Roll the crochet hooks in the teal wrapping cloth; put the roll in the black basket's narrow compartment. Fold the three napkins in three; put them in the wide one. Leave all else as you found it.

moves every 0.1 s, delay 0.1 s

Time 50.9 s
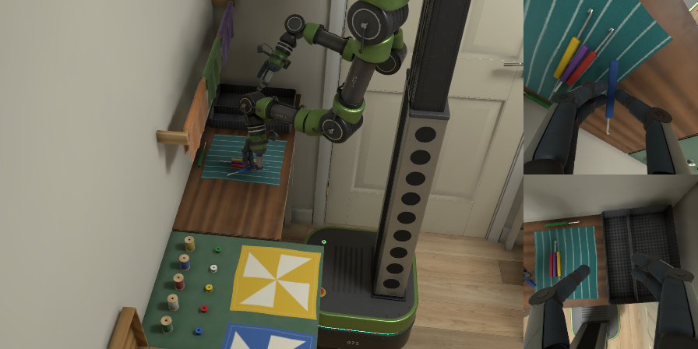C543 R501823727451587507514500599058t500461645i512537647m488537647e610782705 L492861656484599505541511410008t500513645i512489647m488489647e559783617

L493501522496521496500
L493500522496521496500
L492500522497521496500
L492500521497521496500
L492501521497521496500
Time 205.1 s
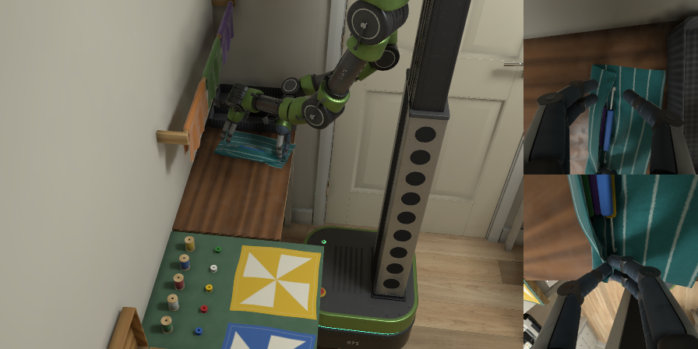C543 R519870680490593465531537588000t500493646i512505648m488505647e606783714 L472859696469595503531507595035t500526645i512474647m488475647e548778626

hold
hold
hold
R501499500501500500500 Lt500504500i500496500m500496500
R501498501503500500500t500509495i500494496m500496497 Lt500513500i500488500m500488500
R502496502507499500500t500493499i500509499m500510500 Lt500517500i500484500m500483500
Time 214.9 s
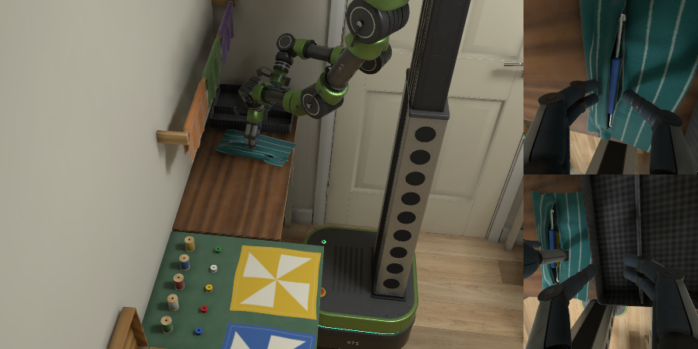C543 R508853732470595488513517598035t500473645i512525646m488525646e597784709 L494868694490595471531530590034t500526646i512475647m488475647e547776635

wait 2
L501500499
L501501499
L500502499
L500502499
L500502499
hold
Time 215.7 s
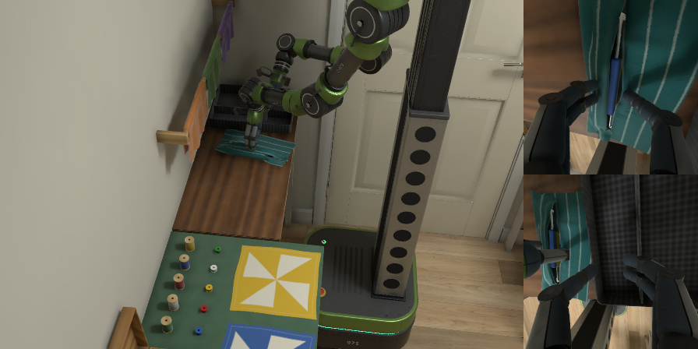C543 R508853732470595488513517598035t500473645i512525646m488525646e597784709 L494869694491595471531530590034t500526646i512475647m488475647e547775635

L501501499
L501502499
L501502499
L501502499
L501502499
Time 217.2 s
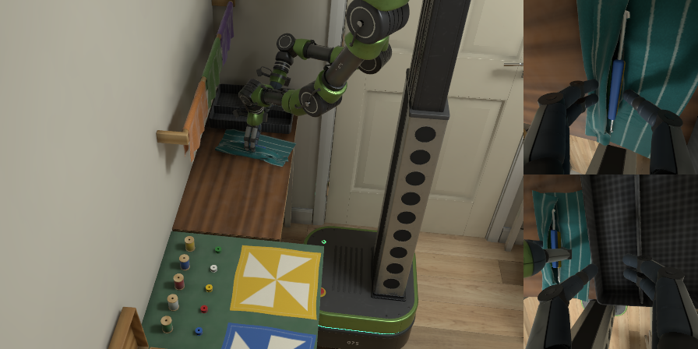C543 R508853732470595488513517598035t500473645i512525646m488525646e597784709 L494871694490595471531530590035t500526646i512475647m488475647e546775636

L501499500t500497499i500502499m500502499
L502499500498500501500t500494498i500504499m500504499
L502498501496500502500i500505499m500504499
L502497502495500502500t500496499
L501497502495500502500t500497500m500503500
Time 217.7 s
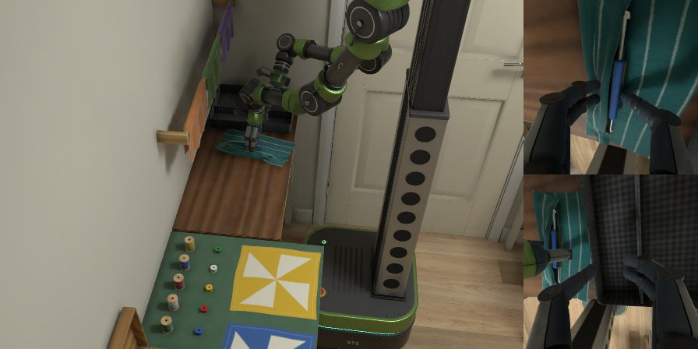C543 R508853732471595488513517598035t500473645i512525646m488525646e597784709 L494870694489594468531534589026t500522644i512478646m488478646e546774637

Li500502500
L501499500498500501500t500503502i500499501m500499501
Lm500498501
L501499499t500504501
Lt500501500
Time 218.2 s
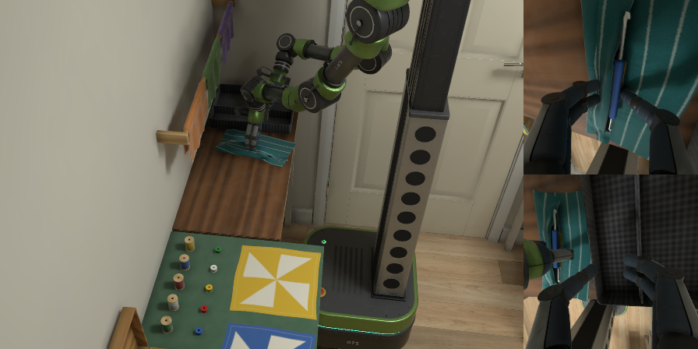C543 R508853732470595488513517598035t500473645i512525646m488525646e597784709 L494870695488593465530537588029t500524646i512478647m488478647e545773639

hold
Lt500498500i500501500m500501500
L501499500499500501500t500495499i500503499m500504499
L501499501497500501500t500496500i500504500m500504500
L501498502495500502500t500497499i500503499m500503499
L501497502494500502500t500495498i500505499m500504499
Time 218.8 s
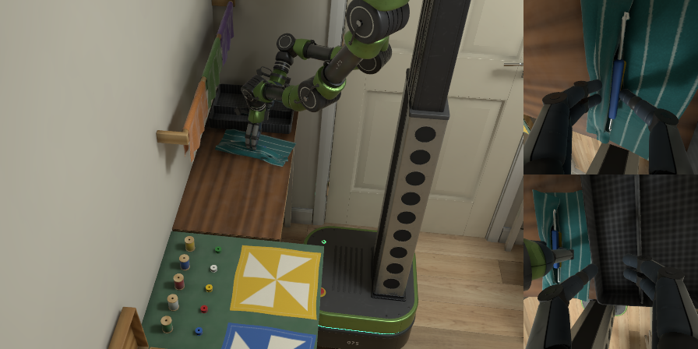C543 R508853732470595488513517598035t500473645i512525646m488525646e597784709 L494870695487592463530540587023t500521646i512480647m488480647e545773641

L502498502495500501500t500494498m500504499
L502498501496500501500
L501499500t500502502i500499501m500499501
Lt500504502i500498501
hold
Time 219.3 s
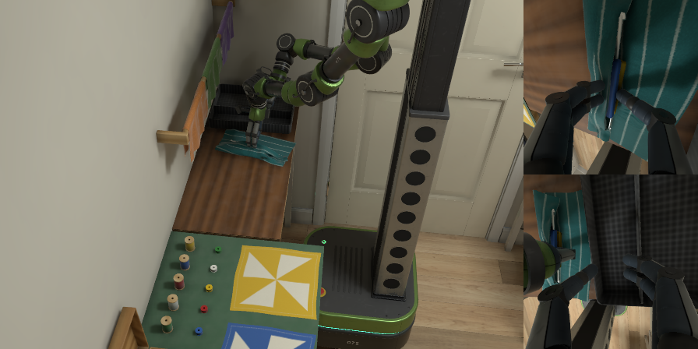C543 R508853732470595488513517598035t500473645i512525646m488525646e597784709 L494869696486589458529545585019t500519645i512482646m488482647e544771644

Lt500501500
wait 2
L501499500499500501500t500498500i500502500m500502500
L502499501498500501500t500498499m500502499
L502499502496500501500t500495499i500504499m500505499
L502499503495500502500t500499500i500501500m500501500
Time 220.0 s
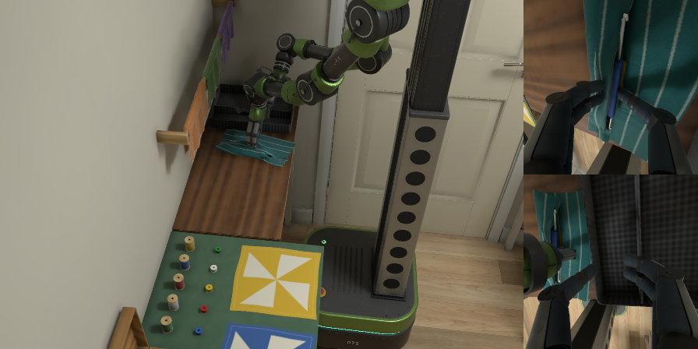C543 R508853732470595488513517598035t500473645i512525646m488525646e597784709 L494869696485589456529546584018t500518645i512483647m488483646e543770646

L502499503495500502500t500497499i500502499m500502499
L502499502t500499500i500501500m500501500
L502499500498500501500t500498500i500502500
Lt500497499i500503499m500503499
Lt500500501i500501501m500500501
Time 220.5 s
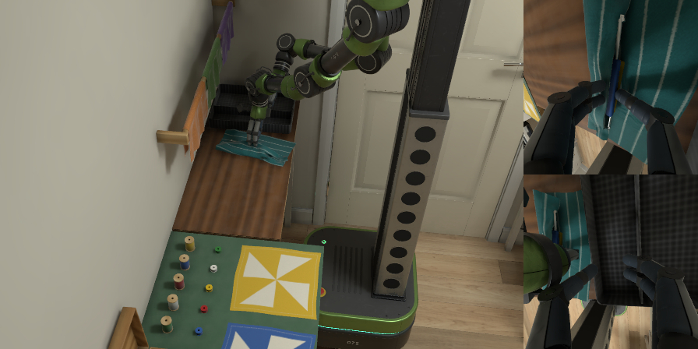C543 R508853732470595488513517598035t500473645i512525646m488525646e597784709 L495869697483586452528551581012t500515645i512486646m488486646e542767649

Lt500499500i500501500m500501500
Lt500502501i500499501m500498501
Lt500501500m500499500
hold
hold
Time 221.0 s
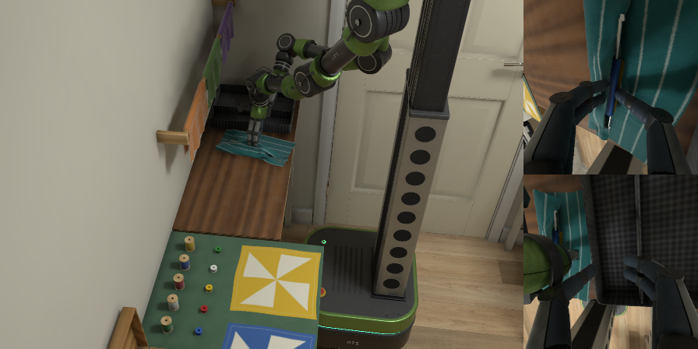C543 R508853732471595488513517598035t500473645i512525646m488525646e597784709 L495869697483586451528551581012t500515645i512486647m488486646e542767650

L500497499
L501495499
L501493499
L501493499
hold
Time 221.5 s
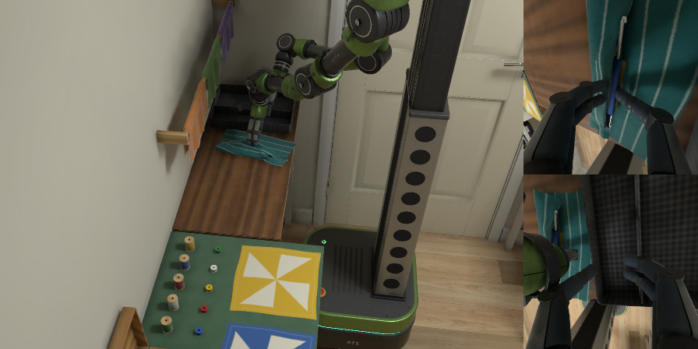C543 R508853732470595488513517598035t500473645i512525646m488525646e597784709 L495867697483586452528551581013t500515645i512486647m488485646e543768648

L501497499
hold
hold
hold
L501499498502500499500t500509501i500491500m500491501
L500499497503500499500t500517501i500482500m500483501
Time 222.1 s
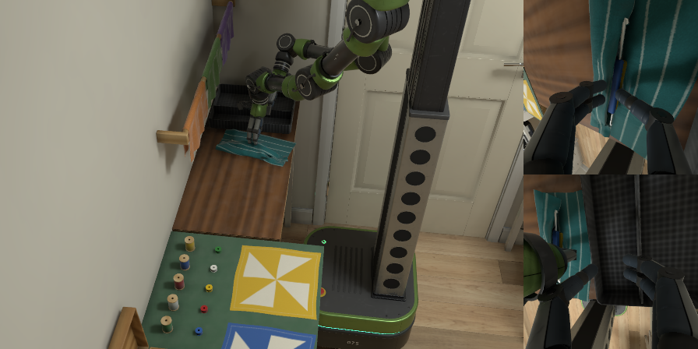C543 R508853732471595488513517598035t500473645i512525646m488525646e597784709 L495867697483586452528551581016t500517645i512484647m488484647e544769648

L499499495506500498500t500516500m500484500
L499498495509500497500
L499498493511500496500
L499498493513500496500
L499498492513500496500
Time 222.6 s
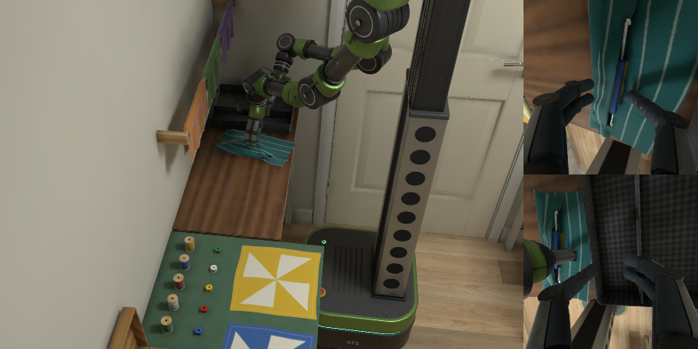C543 R508853732470595488513517598035t500473645i512525646m488525646e597784709 L494867696487592463530539587048t500533645i512468647m488468647e546773640

L498499492514500496500
L498499492514500496500
L498499492514500495500
L498499493513500496500
L499499493511500496500
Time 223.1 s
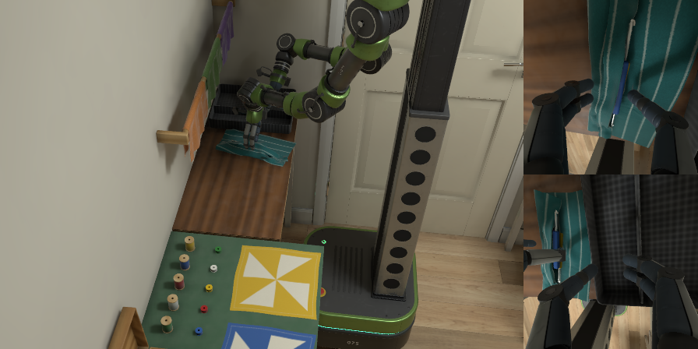C543 R508853732470595488513517598035t500473645i512525646m488525646e597784709 L493867693494598481532520593048t500533645i512468647m488468647e549778630

L499499495509500497500
L500499496506500498500
L500499498504500499500
hold
hold
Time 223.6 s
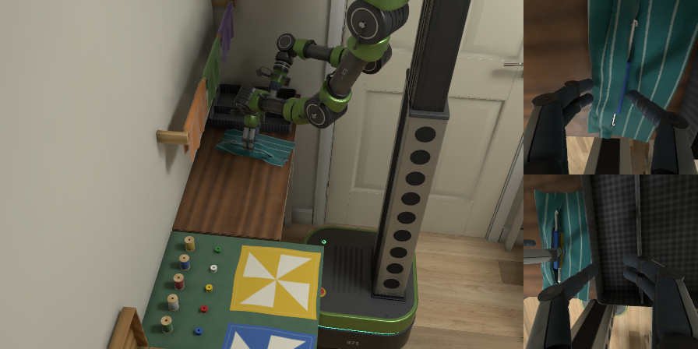C543 R508853732470595488513517598035t500473645i512525646m488525646e597784709 L493866692496599490532511594048t500533645i512468647m488468647e549779627

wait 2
L501500499
L501501499
L501502500501500500500
L501503500
L501504500502500499500
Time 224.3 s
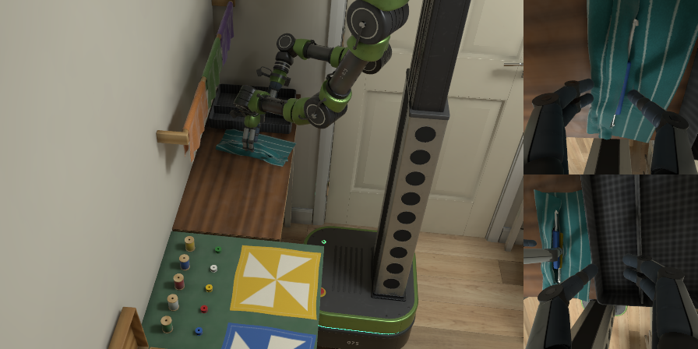C543 R508853732470595488513517598035t500473645i512525646m488525646e597784709 L493867692497599490532510594048t500533645i512468647m488468647e549779627

L501505501
L501505501502500499500
L502505501
L502503500502500500500
L501502500
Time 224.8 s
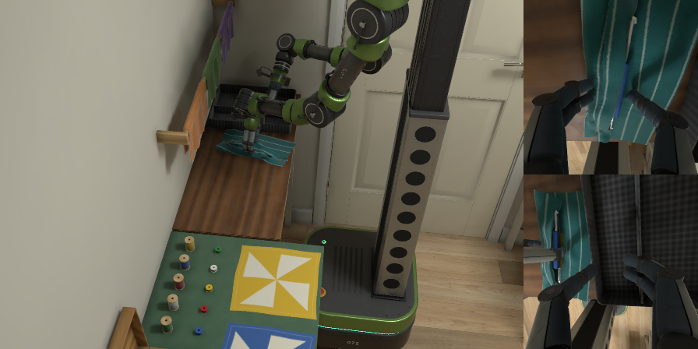C543 R508853732471595488513517598035t500473645i512525646m488525646e597784709 L493869693498600493532508594048t500533645i512468647m488468647e548778628

hold
hold
hold
L501500500t500495500i500505500m500505500
L502500501
L502499503499500500500t500495500i500505500m500505500
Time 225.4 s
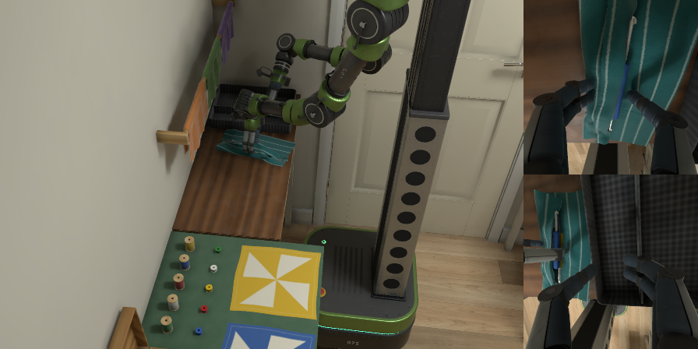C543 R508853732471595488513517598035t500473645i512525646m488525646e597784709 L493870693498600493532507594042t500530645i512471647m488471647e548778628

L502499504i500503499
L502499503498500501500t500494499i500505499m500504499
L502500502t500498500i500502500m500502500
Lt500501500i500500501m500501500
L501499500
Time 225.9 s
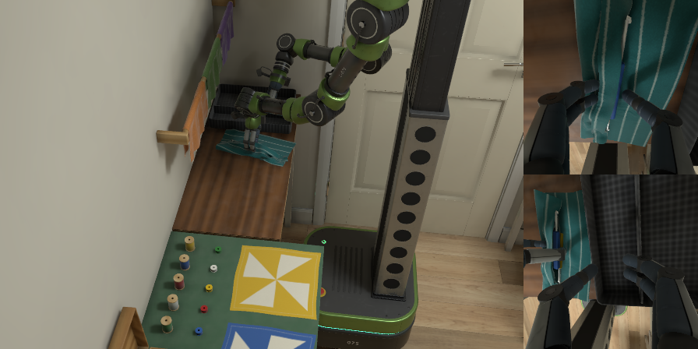C543 R508853732470595488513517598035t500473645i512525646m488525646e597784709 L494870695497600491532509594034t500526645i512475647m488475646e548778629

Li500499500
hold
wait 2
L501500500
L501500501
L502500502
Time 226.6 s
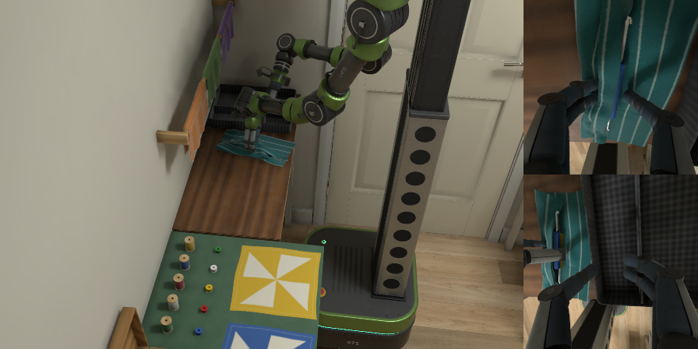C543 R508853732470595488513517598035t500473645i512525646m488525646e597784709 L494870695497600491532509594036t500527645i512474647m488475646e548778629

L502499502
L502497502
L501496502
L502495502
L502495502
